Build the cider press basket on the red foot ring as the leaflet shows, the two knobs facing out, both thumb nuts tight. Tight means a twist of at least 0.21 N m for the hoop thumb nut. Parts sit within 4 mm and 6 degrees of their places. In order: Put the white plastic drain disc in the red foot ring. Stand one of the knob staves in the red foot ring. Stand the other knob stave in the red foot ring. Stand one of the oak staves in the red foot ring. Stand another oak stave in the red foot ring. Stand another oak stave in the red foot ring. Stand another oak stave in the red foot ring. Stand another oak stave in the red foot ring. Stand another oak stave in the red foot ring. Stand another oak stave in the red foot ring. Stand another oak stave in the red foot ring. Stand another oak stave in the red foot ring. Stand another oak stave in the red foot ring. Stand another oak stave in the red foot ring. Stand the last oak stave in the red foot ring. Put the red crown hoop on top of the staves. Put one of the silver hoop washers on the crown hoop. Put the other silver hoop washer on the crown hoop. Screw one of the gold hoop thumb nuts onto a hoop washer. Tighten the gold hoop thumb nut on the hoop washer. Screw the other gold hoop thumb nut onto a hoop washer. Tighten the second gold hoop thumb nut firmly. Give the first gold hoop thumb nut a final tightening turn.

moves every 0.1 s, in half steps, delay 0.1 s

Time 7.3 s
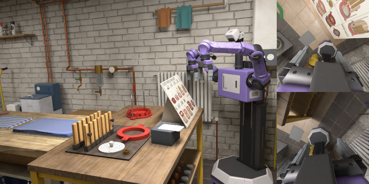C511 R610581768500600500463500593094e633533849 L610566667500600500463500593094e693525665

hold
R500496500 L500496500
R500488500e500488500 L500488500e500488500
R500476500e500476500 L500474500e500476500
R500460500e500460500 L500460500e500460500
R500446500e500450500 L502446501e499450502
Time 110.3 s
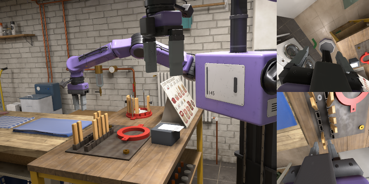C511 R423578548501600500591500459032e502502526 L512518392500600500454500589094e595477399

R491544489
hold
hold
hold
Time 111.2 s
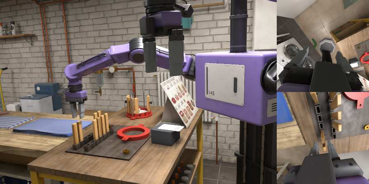C511 R421585545500600500592500462032e500507525 L512518393500600500454500589094e595477399

R498554499
R500556500
R500546500
R500528500
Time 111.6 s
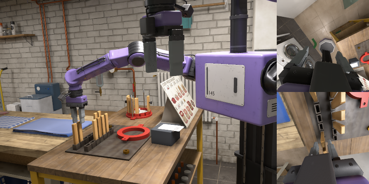C511 R421592545500600499592499462032e498511525 L512518393500600500454500589094e595477399

hold
hold
hold
R500500500500500500468
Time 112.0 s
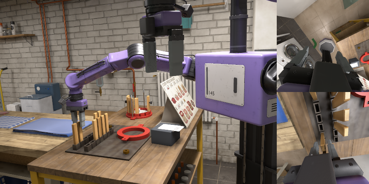C511 R421596545500600499592500462032e497513525 L512518393500600500454500589094e595477399

hold
hold
hold
R502498501
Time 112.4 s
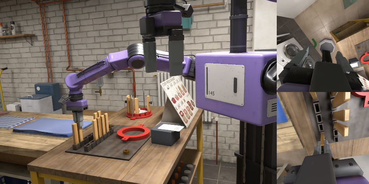C511 R421596545500600499592500462011e497513525 L512518393500600500454500589094e595477399

R502484501
R499462502
R501424503
R506394508e518448502
R519378531500504500500e526436504
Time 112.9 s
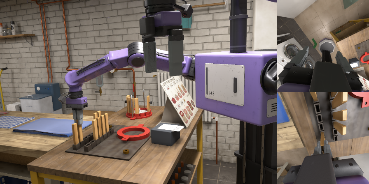C511 R421591545500600499592500462011e498511525 L512518393500600500454500589094e595477399

R534380557500506500500
R545388582500510500500
R554394595501512498500
R557402602501512498500
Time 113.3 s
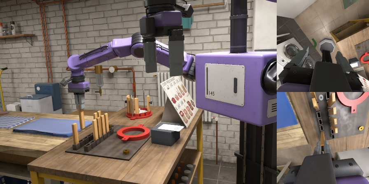C511 R425573552499600499591500460011e503500526 L512518392500600500454500589094e595477399

R563410606501512498500
R568432614501512498500e528448530
R575454621501512498500e524458531
R581474627501514498500e519466533
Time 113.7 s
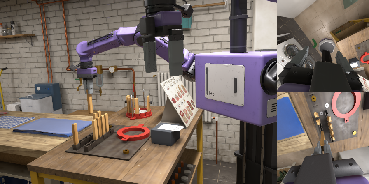C511 R434558568499600499589500454011e508489531 L512518393500600500454500589094e595477399

R583484627500514500500e518470537
R585488628500512500500e516474541
R586488626500512500500e513478544
R587488627501512498500
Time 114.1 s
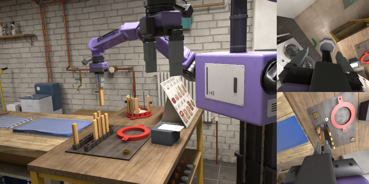C511 R446555588500600499585500447011e511484537 L512518393500600500454500589094e595477399

R588488625501512498500
R588488625501512498500
R589488623500512500500
R591488622500512500500e511490562
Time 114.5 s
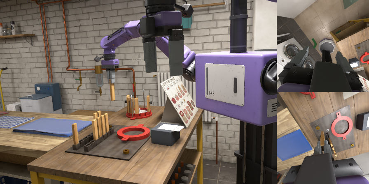C511 R460553608500600499582499442011e513481545 L512518393500600500454500589094e595477399

R594488620500512500500
R596488621503512499500
R596488619503512499500
R597490617503514499500
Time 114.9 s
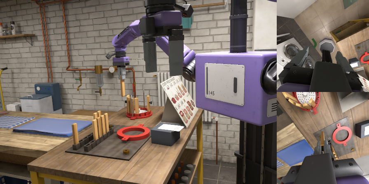C511 R474551627500600498578499437011e516479556 L512518393500600500454500589094e595477399

R597492617500514500500e519508578
R599506616500512500500
R599520611500512500500
R596540606503512499500
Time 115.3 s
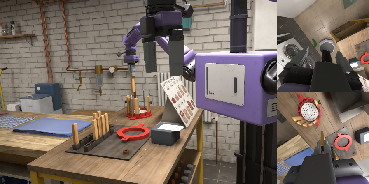C511 R490550645500600498573499431011e519480568 L512518393500600500454500589094e595477399

R589552596503512499500
R570554577503510499500
R549544556e501532544
R529528533e493524523
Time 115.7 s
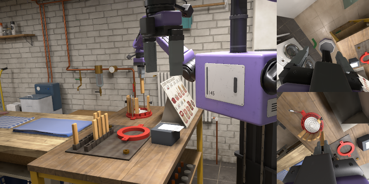C511 R504557661500600499568499427011e522484581 L512518393500600500454500589094e595477399

R514514515502502501500
hold
hold
hold
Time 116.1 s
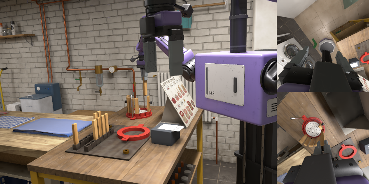C511 R508560665500600499567500426011e521487584 L512518393500600500454500589094e595477399

hold
R500510500
R498526499
R498556499
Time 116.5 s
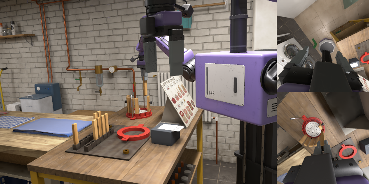C511 R508560665500600499567500426011e521487584 L512518393500600500454500589094e595477399

R498582499
R498608499
R500618500
R501614498
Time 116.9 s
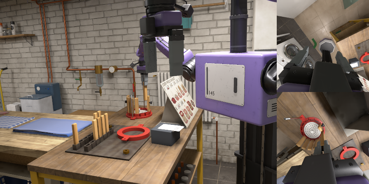C511 R507571665500600499567499426011e519491586 L512518393500600500454500589094e595477399

R501600498500500500500
R501580498
R501562498
R501548498
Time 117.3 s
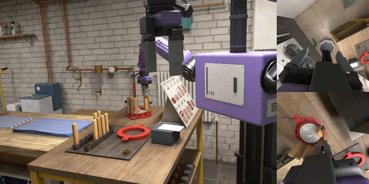C511 R507588665500600499567499426011e518497590 L512518393500600500454500589094e595477399

R500538500
R502526501
hold
hold
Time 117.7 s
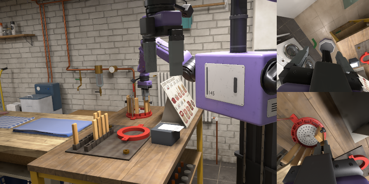C511 R507595664500600499567499426011e517500592 L512518393500600500454500589094e595477399

hold
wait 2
R499502502500500500500
hold
hold
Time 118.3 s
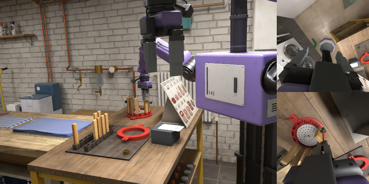C511 R507595664500600499567499426011e517500592 L512518392500600500454500589094e595477399

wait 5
R500500500500500500521
hold
hold
R500500500
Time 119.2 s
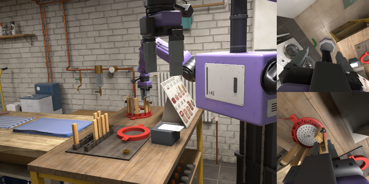C511 R507595665500600499567499426032e517500592 L512518393500600500454500589094e595477399

R500496500
R502484501
R500462500
R499426497
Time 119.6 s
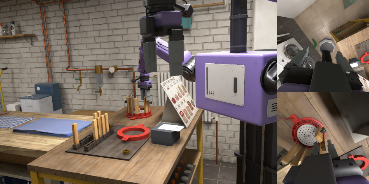C511 R507594665500600499567499426032e517499592 L512518393500600500454500589094e595477399

R491402489
R467408460501496498500
R441432429501494498500
R416464402499490497500
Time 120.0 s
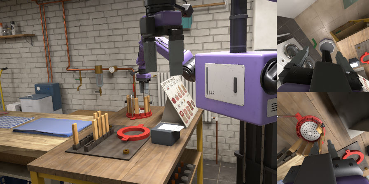C511 R505581662500600499568500426032e518493587 L512518393500600500454500589094e595477399

R405482390500488500500
R402494387498488499500e471478415
R404500385498488499500e472484416
R408504382498488499500e474490418
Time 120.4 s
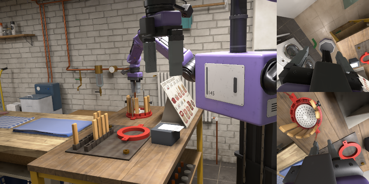C511 R490577645500600500572500431032e514488574 L512518393500600500454500589094e595477399

R408506380500488500500e479492420
R409508378499486502500e483496421
R409508378499486502500
R411510379500488500500
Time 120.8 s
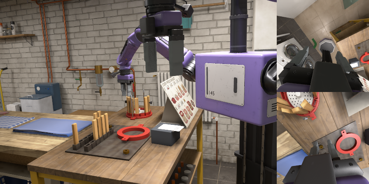C511 R476578627500600500577500436032e510486561 L512518393500600500454500589094e595477399

R411508379498488499500
R413510378498488499500
R413508378497488501500
R414508376499488502500e487514435
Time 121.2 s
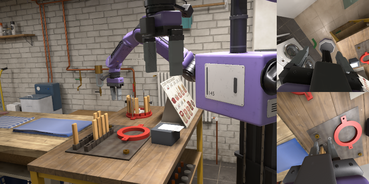C511 R462580608500600500581499441032e508487550 L512518393500600500454500589094e595477399

R416508374499488502500e489518438
R417508373500486500500e488522439
R419510373500488500500e488526446
R419508373500488500500e489528450
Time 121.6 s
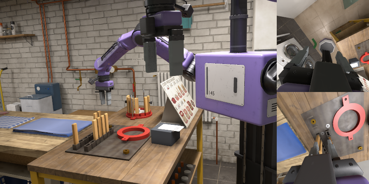C511 R448581588500600500585500447032e506490540 L512518393500600500454500589094e595477399

R421510374499488502500e487532454
R421510372499486502500
R424510371497488501500
R424508369498488499500
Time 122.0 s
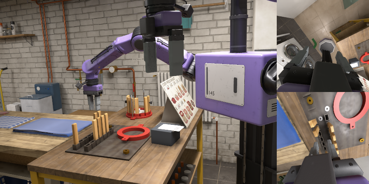C511 R436583569500600500588500453032e504494533 L512518393500600500454500589094e595477399

R426508369498488499500
R428508372500488500500
R433508380499488502500
R446506401499490502500
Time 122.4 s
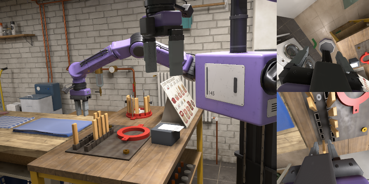C511 R424584548501600500591499458032e501502529 L512518393500600500454500589094e595477399

R460504428
R477502459499496502500
hold
hold
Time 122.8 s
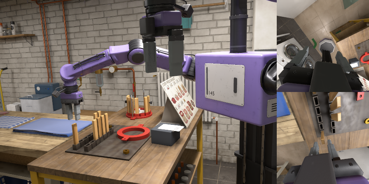C511 R418585537500600500592500462032e498508527 L512518392500600500454500589094e595477399

hold
hold
R500502500
R498510499
R498522499
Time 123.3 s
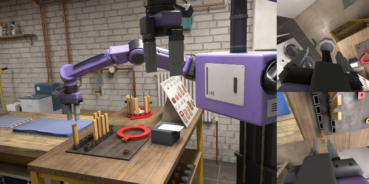C511 R417585537500600500592500462032e498509527 L512518393500600500454500589094e595477399

R500540500
R500556500e492532493
R500556500
R500546500
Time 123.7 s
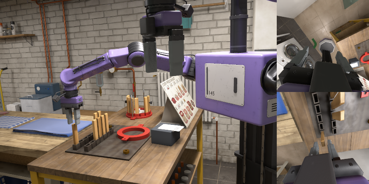C511 R417591536500600500592500462032e497511527 L512518393500600500454500589094e595477399

R500528500
hold
hold
hold
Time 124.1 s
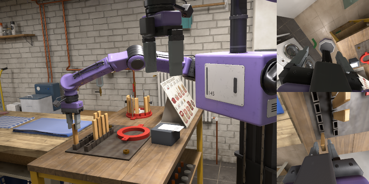C511 R417596536500600500592500462032e497515527 L512518393500600500454500589094e595477399

R500500500500500500468
hold
hold
hold
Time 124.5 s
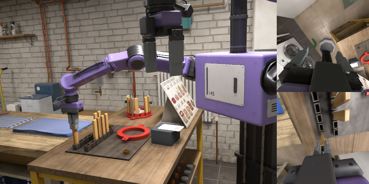C511 R417596536500600500592500462011e497515527 L512518393500600500454500589094e595477399

R500498500
R500484500
R500464500
R502428501
R504396499
R506370500
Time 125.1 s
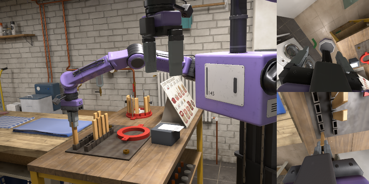C511 R417592537500600500592500462011e497513527 L512518393500600500454500589094e595477399

R508358501
R510356501e522442511
R510362503e519452514
R508386502e515464513
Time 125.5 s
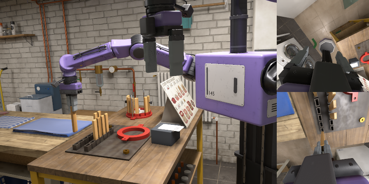C511 R418571536499600499592500462011e501502528 L512518393500600500454500589094e595477399

R506416502
R506450502
hold
hold
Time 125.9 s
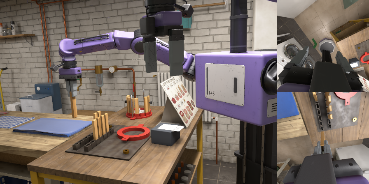C511 R419555537499600500592500462011e503497530 L512518393500600500454500589094e595477399

hold
hold
hold
B498500506
B496500516
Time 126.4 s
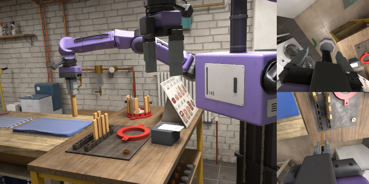C511 R419554537500600500592500462011e503497530 L512518393500600500454500589094e595477399

B493500529
R504496495 B490500540
L508500496 B486499551
R504496495 B484499561
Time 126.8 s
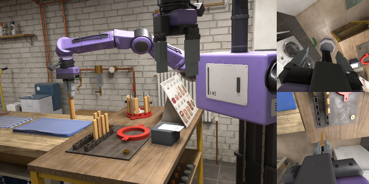C511 R419555525500600499595500468011e504497524 L521518388500600500448500586094e604477400

R503498497 L507498498 B482499569
B480499574
R501500498 B479498579
B478498583
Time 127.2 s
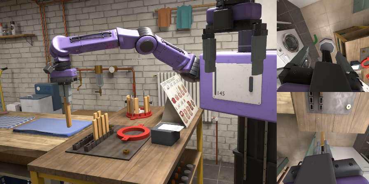C511 R424554493500600500599500487011e507497508 L551518377500600500433500574094e629477405

B478498584
B478498582
B479498579
B480499575
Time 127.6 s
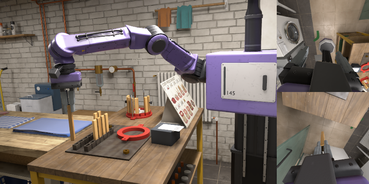C511 R439554454500600500599500511011e516497489 L590518372500600500418500557094e659477418

B481499569
B483499562
R497500501 B486499553
R497500501 B489499542
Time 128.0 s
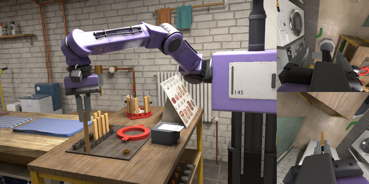C511 R458554426500600500595500530011e526497475 L622518376500600500408500539094e681477434

B492500531
R495502503 L494500498 B495500520
L494500500 B497500507
R494502504 L494500500 B493500492
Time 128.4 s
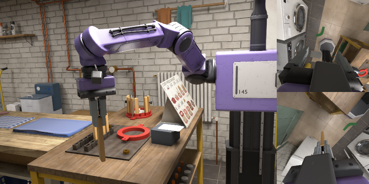C511 R469554414500600500592500539011e532497469 L638518379500600500405500530094e690477443

L496500501 B484500475
L496498505 B473501458
R498494514 B464502443
L497492516 B457502432
